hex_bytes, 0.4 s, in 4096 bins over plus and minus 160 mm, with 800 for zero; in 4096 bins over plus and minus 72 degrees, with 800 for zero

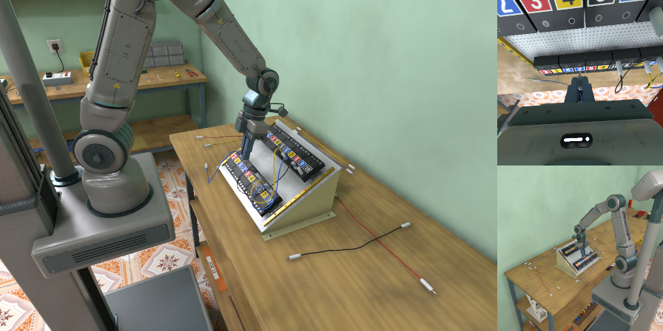R -5 439 731, -20 98 -9, 42 0 -91, 8. Base. Camera 564, 1 55 84, 100 -1 0

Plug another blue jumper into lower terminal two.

8277F581E800800800FF6800800800
